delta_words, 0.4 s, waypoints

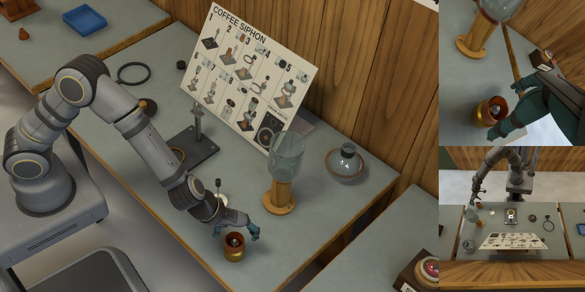R 34 1085 651, 0 100 0, 100 0 -1, 79, tips 13 -6 105, 18 85 106, 3 85 105. Base. Camera 1178, 0 76 65, 100 0 0

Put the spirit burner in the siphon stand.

R right 2 down 38 away 1 close 25t500513500i500488500m500485500
